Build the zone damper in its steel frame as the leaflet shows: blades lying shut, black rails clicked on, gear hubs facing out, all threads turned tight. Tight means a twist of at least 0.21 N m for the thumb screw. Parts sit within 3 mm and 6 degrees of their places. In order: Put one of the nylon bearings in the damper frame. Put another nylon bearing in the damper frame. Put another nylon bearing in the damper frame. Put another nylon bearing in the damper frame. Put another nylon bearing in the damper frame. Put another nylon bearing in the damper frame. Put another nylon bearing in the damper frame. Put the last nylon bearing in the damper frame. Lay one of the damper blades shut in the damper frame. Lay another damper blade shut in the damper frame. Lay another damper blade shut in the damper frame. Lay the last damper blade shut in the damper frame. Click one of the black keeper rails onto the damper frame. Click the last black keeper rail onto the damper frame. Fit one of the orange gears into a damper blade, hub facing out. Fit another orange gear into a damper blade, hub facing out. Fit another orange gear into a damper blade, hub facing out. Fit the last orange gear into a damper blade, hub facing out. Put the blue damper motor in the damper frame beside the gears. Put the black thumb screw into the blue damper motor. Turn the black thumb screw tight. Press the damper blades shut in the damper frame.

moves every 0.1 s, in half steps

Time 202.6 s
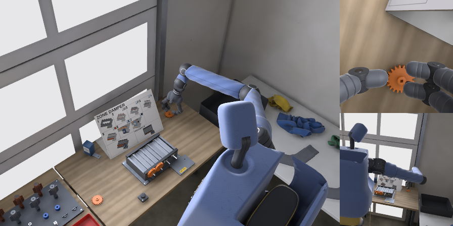C546 R519912656483599497414487548021t500477659i515522660m485521660e627815599

R495526562507488462500
R494524540505492473500e388488514
R497522521506496484500e430484510
R502514508505498491500e462490504
hold
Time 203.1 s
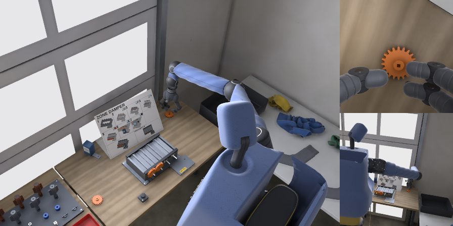C546 R519918665500600499410500544021t500477659i515522660m485521660e605812602

hold
hold
hold
hold
R498498496
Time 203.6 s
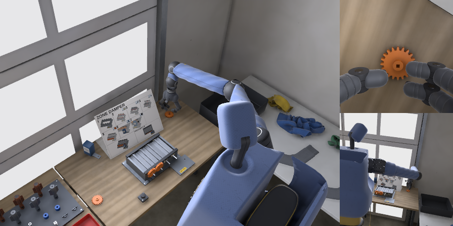C546 R518918665500600499410500543021t500477659i515522660m485521660e605812602

hold
hold
hold
R503506501
R503518505e482500499
R503526505e480494500
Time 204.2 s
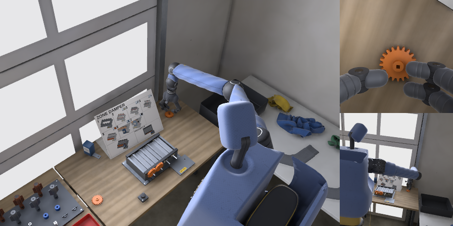C546 R519921666500600499410500543021t500477659i515522660m485521660e604812602

R500524504501500502500e481492502
R500522500e483494501
R501518497e485500500
R501510497e487504500
hold
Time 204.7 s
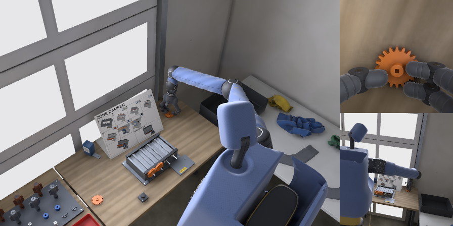C546 R519927666500600499410500543021t500477659i515522660m485521660e602810603

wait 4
R500494496
hold
hold
hold
Rt500505500i500495500m500495501
hold
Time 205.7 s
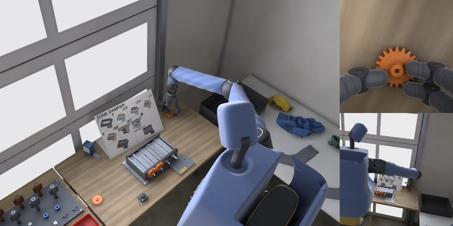C546 R519927666499600499410500543019t500478659i515521660m485520660e602810603

Rt500505500i500495500m500495500
Rt500504500i500495500m500496500
Rt500503500
Rt500500499i500498499m500498499
Rt500501498i500498498m500497498
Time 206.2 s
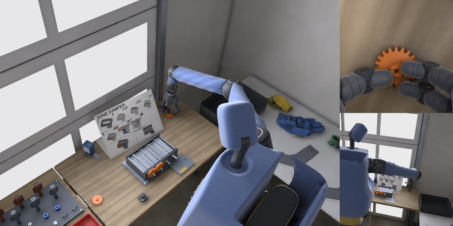C546 R519927666499600499410500543008t500484659i515515661m485514661e602810603

R501496497t500502497i500497498m500497498
Rt500503498
R501494497t500504498i500496498m500498499
hold
R500492496
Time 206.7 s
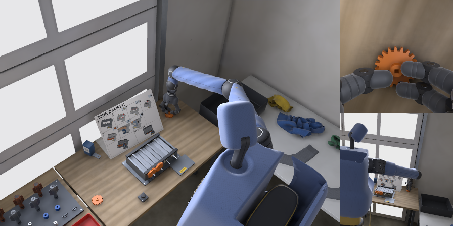C546 R519926666499600499410500543007t500484658i515515660m485510658e602810603

R500488496i500495498m500499500
R501482497
R501480497
R500480496
R500486496
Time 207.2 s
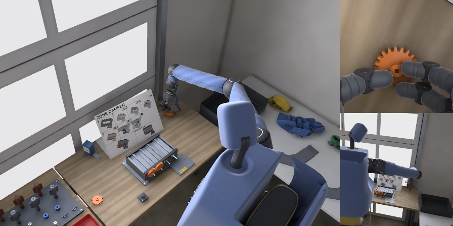C546 R519923666499600500410500543006t500484658i515515661m485510658e603809603

hold
hold
hold
R504484470499504516500
R507470439497510532500
R515460423497514541500
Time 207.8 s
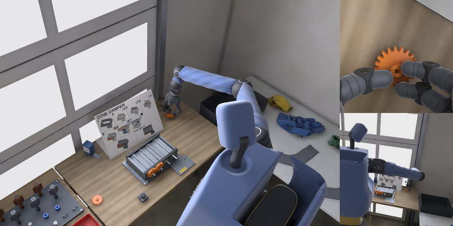C546 R519920659486599499413488548006t500484658i515515661m485510658e617809602

R511458420494514545500
R509460419492514545500
R506460418492516545500
R505460416492518545500
R508458413491518546500
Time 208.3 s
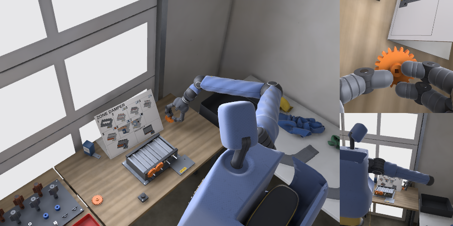C546 R520910638451587499431462561006t500484658i515515661m485510658e654804594

R511456409490518544500
R511456405490520544500t500503499i500494497
R507454402490522544500
R508456399489524543500
R508458397488526541500
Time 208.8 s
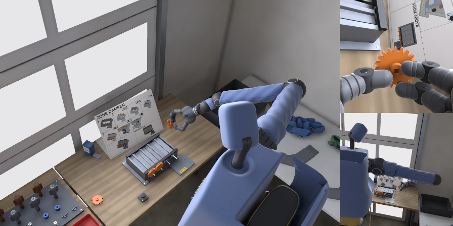C546 R522899614424565505461448576006t500484658i515515661m485510658e678789584

R507464396487528539500
R508474393486530537500
R509484390487532535500
R507492391486532533500
R506498394487532530500
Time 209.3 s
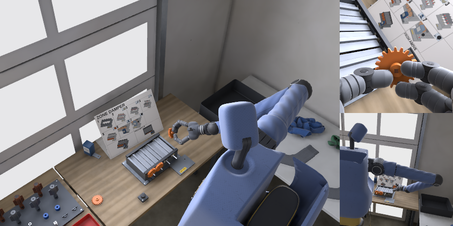C546 R524894588413543521498453588006t500484659i515515661m485510658e684787581

R505502401487532530500e492580488
R504502403487532528500
R505500405488532527500
R506502407490532527500
R504504412491530528500
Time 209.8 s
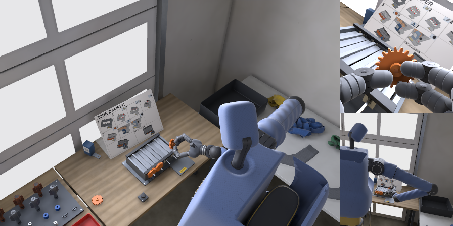C546 R525894565413527541532467589006t500484659i515515661m485510658e682811575

R503508417491530528500
R503518426491528528500
R502530433491528528500
R501542440494526529500
R501548445495524531500
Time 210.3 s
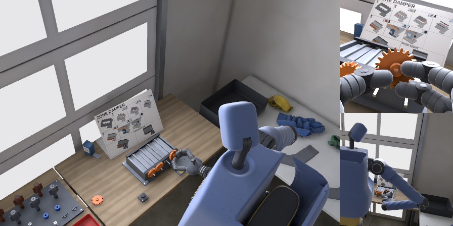C546 R526901549420511559557485581006t500484659i515515661m485510658e678848555

R501554449495522533500e491624372
R501554453496522530500e502614352
R497550464497518526500e502590362
R492544477499512522500e496568387
R487536495500508513500e495542427
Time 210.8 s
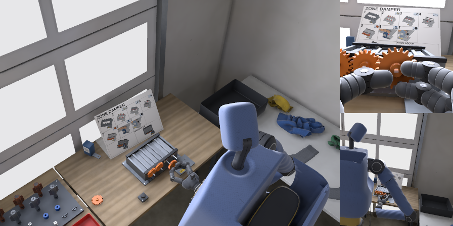C546 R525913542429494570570503571006t500484659i515515661m485510658e676874523

R485526507e495522460
R488512508e500508485
hold
hold
R501496497
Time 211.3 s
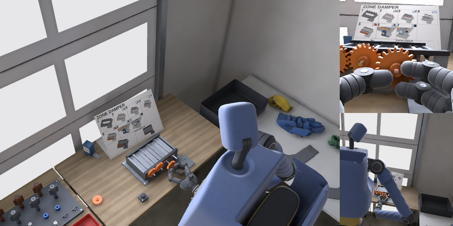C546 R523916543430494571571504571006t500484659i515515661m485510658e676877517

R499496498498500501500
R496498502494500505500e509500485
R492498506486502509500e514504467
R492498506488502508500e510504473
R490496507
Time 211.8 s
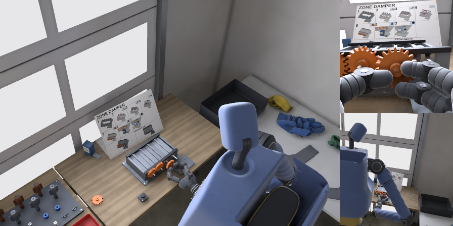C546 R521916545431496572571512569006t500484659i515515661m485510658e677878512

R489498510501500497500
R486500513505500496500
R484500514506498495500
R484498514506498495500
R488496512505500496500
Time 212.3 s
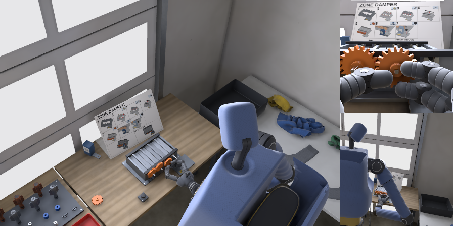C546 R518916548430496571571507570006t500484659i515515660m485510658e675879514

R489496510
R492498506502500499500
R494498505
R497498503501500497500
R497496503501500497500
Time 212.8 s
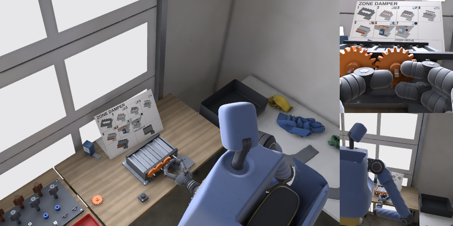C546 R516916550430496571571505570006t500484659i515515660m485510658e673880515

hold
hold
hold
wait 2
R500500500
hold
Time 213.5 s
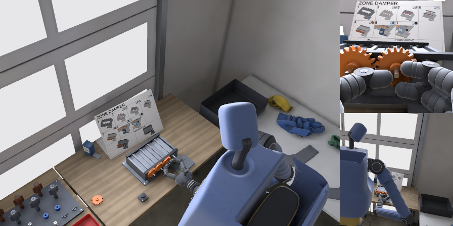C546 R516916551430496571571505570006t500484659i515515660m485510658e673879515

hold
Rt500503499i500494496m500499500
hold
hold
hold
hold
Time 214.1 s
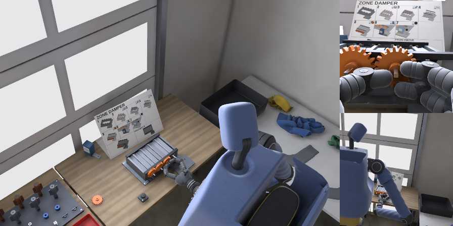C546 R516916551430496571571505570006t500483659i515514660m485509658e673879516

Ri500495498
hold
Rm500501501
hold
Rt500503499
Ri500496498
Rt500502499
hold
Ri500497499m500501501
Rm500501500
Rt500501500i500499500
Rt500499500i500501500
Rt500498500i500502500m500502500
Rt500496500i500504500m500503500
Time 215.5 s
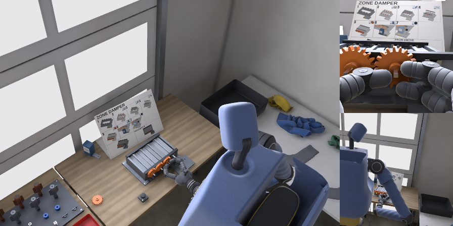C546 R516916551430496571571505570009t500482659i515515660m485511659e673879516

Rt500495500i500505500m500504500
Ri500505500m500508501
Rm500508501
Rt500499499
hold
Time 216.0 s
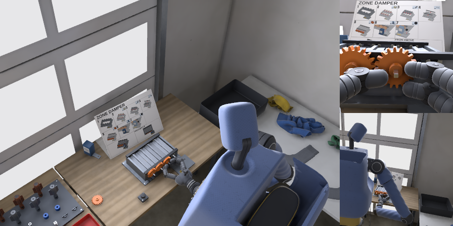C546 R516916551430496571571505570021t500477659i515520660m485520660e673880515

Ri500502500
R501498497
hold
R504498494
R508496490i500502501
R521494475502498499500
R531492462503498497500i500500501e529482500
